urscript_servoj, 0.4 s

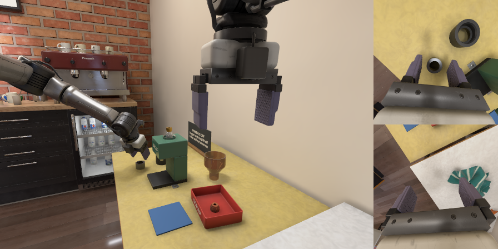R joints 88 7 -79 89 -93 99 1, 500 64 324, 2 3 -100, 98 -19 1, 94. L joints 39 83 -72 97 -136 49 81, 430 612 66, 36 34 -87, 69 -72 0, 56. Torso joints 324. Camera 330 -160 375, 37 90 -23, 92 -38 1
servoj([1.5402, 0.1292, -1.3752, 1.5454, -1.6169, 1.7286, 0.0258]) # right
rq_move(0) # right
servoj([0.6805, 1.4464, -1.2488, 1.7016, -2.3715, 0.8557, 1.4186]) # left
rq_move(102) # left
set_torso([0.324])

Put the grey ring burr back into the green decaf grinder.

servoj([0.7184, 1.3974, -1.3494, 1.6401, -2.4197, 0.8034, 1.4682]) # left
rq_move(211) # left
